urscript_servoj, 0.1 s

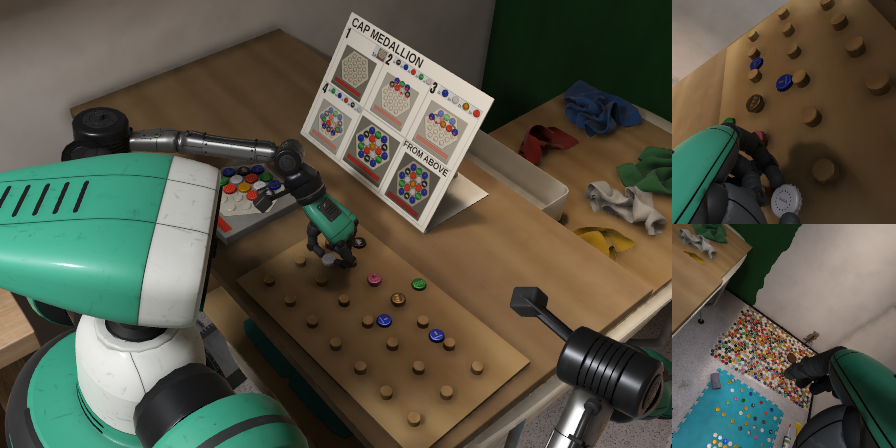R joints 34 106 13 103 106 -87 16, 409 -422 1225, 0 0 -100, 100 0 0, 96, tips 15 -12 123, 21 106 124, 4 106 125, -13 107 122, -28 104 102. L joints 88 69 -87 109 106 -55 -38, 468 193 887, -1 2 -100, -32 95 2, 13, tips 18 -26 106, 18 -65 108, 7 -44 68, -10 -41 60, -21 -40 54. Torso joints 224. Base. Camera -70 -586 1914, 41 58 -70, 82 -57 0
servoj([0.5922, 1.8520, 0.2248, 1.7951, 1.8438, -1.5205, 0.2794]) # right
rq_move(0) # right
set_thumb([0.015, -0.012, 0.123]) # right
set_index([0.021, 0.106, 0.124]) # right
set_middle([0.004, 0.106, 0.125]) # right
set_ring([-0.013, 0.107, 0.122]) # right
set_little([-0.028, 0.104, 0.102]) # right
servoj([1.5365, 1.2040, -1.5205, 1.9111, 1.8417, -0.9565, -0.6688]) # left
rq_move(220) # left
set_thumb([0.018, -0.026, 0.106]) # left
set_index([0.018, -0.065, 0.108]) # left
set_middle([0.007, -0.044, 0.068]) # left
set_ring([-0.010, -0.041, 0.060]) # left
set_little([-0.021, -0.040, 0.054]) # left
set_torso([0.224])
set_base([0.000, 0.000, 0.0000])

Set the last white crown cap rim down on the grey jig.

servoj([1.5017, 1.3277, -1.4863, 1.8959, 1.9272, -1.0008, -0.8236]) # left
rq_move(230) # left
set_thumb([0.017, -0.028, 0.105]) # left
set_index([0.018, -0.061, 0.107]) # left
set_little([-0.021, -0.040, 0.055]) # left
set_base([0.000, 0.000, -0.0001])
